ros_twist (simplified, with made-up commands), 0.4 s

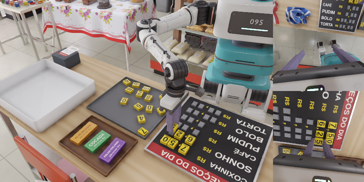R 541 -233 905, 0 0 -100, 96 -27 0, 35. L 266 158 1159, 0 0 -100, 0 -100 0, 128. Base. Camera 1171 -112 1573, -73 -31 -61, -36 93 -5

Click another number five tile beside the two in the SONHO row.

right_twist: {linear: {x: 0.001, y: 0.001, z: -0.012}, angular: {x: 0.00, y: 0.00, z: 0.00}}
right_gripper: {position: 0.025}
left_twist: {linear: {x: 0.000, y: 0.000, z: 0.000}, angular: {x: 0.00, y: 0.00, z: 0.00}}
left_gripper: {position: 0.128}
cmd_vel: {linear: {x: 0.000, y: 0.000}, angular: {z: 0.000}}
